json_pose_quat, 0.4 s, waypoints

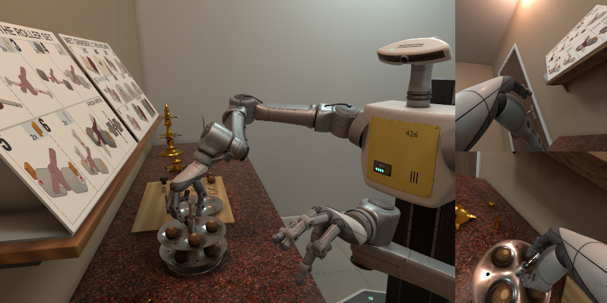R 735 -211 144, 1 8 -100, 100 -5 0, 36, tips 14 25 134, 25 77 136, 7 77 136, -11 43 71. L 722 214 237, 89 2 -46, -44 -23 -87, 104, tips 9 10 133, 25 -111 135, 7 -113 136, -11 -44 71. Base. Camera 1027 575 558, -46 -85 -27, -87 49 -5
{"right": {"position": [0.735, -0.211, 0.144], "rotation": [0.028, -0.723, -0.690, -0.031], "gripper": 0.036, "thumb": [0.014, 0.025, 0.134], "index": [0.025, 0.077, 0.136], "middle": [0.007, 0.077, 0.136], "ring": [-0.011, 0.043, 0.071]}, "left": {"position": [0.722, 0.214, 0.237], "rotation": [0.331, -0.673, 0.525, -0.402], "gripper": 0.104, "thumb": [0.009, 0.010, 0.133], "index": [0.025, -0.111, 0.135], "middle": [0.007, -0.113, 0.136], "ring": [-0.011, -0.044, 0.071]}, "base": [0.000, 0.000, 0.000]}

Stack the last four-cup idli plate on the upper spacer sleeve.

{"right": {"position": [0.697, -0.357, 0.145], "rotation": [0.025, -0.788, -0.615, -0.028], "gripper": 0.039, "thumb": [0.015, 0.023, 0.134], "index": [0.025, 0.078, 0.136], "middle": [0.007, 0.078, 0.136]}, "left": {"position": [0.722, 0.213, 0.237], "index": [0.026, -0.113, 0.135], "middle": [0.006, -0.113, 0.136]}}
